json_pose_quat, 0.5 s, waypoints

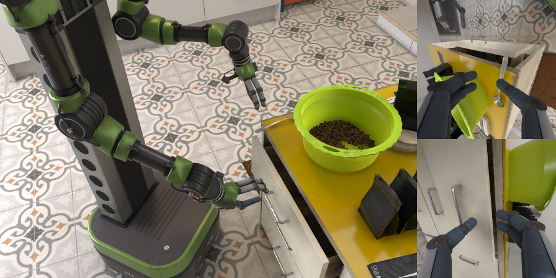R 495 -31 193, 65 66 -38, 27 26 93, 33, tips 0 -26 146, 12 25 147, -12 25 147. L 381 229 306, 57 -38 -73, -45 61 -66, 33, tips 0 26 145, 12 -24 146, -12 -24 146. Camera 751 -702 1173, -37 59 -71, 88 46 -7
{"right": {"position": [0.495, -0.031, 0.193], "rotation": [0.212, 0.317, 0.766, 0.517], "gripper": 0.033, "thumb": [0.000, -0.026, 0.146], "index": [0.012, 0.025, 0.147], "middle": [-0.012, 0.025, 0.147]}, "left": {"position": [0.381, 0.229, 0.306], "rotation": [0.213, -0.329, 0.871, -0.297], "gripper": 0.033, "thumb": [0.000, 0.026, 0.145], "index": [0.012, -0.024, 0.146], "middle": [-0.012, -0.024, 0.146]}}

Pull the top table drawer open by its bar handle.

{"right": {"position": [0.495, -0.031, 0.106], "gripper": 0.034}, "left": {"position": [0.381, 0.229, 0.304], "rotation": [0.213, -0.329, 0.871, -0.298], "index": [0.012, -0.025, 0.146], "middle": [-0.012, -0.025, 0.146]}}
